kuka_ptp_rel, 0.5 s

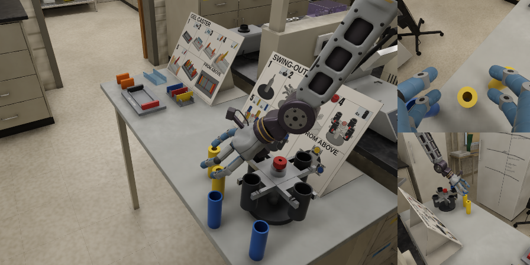R joints -1 42 116 20 -24 80, 857 -24 150, 70 -12 -71, -17 -99 0, 70, tips 18 -43 147, 18 43 147, -18 43 147, -18 -43 147. Torso joints 549. Base. Camera 792 602 680, 14 -80 -58, -99 -17 0

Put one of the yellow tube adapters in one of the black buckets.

PTP_REL {A1 0.52, A2 2.62, A3 -0.12, A4 -2.54, A5 -2.33, A6 2.27}
GRIP(50.6)
SET_thumb({thumb_x 0.0, thumb_y 10.8, thumb_z 0.0})
SET_index({index_x 0.0, index_y -10.9, index_z 0.0})
SET_middle({middle_x 0.0, middle_y -10.9, middle_z 0.0})
SET_ring({ring_x 0.0, ring_y 10.9, ring_z 0.0})
